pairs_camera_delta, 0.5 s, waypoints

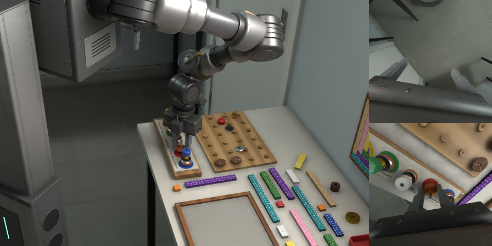R -9 73 1586, -4 83 56, 87 30 -38, 32. L -231 -302 1904, -3 82 57, -88 -30 37, 110. Camera 1010, 3 -82 -57

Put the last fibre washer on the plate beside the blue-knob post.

R: position x=+0 y=+7 z=+5 rotation rx=+0.1 ry=+0.2 rz=-0.4 grip=-32 | L: position x=+0 y=+0 z=+0
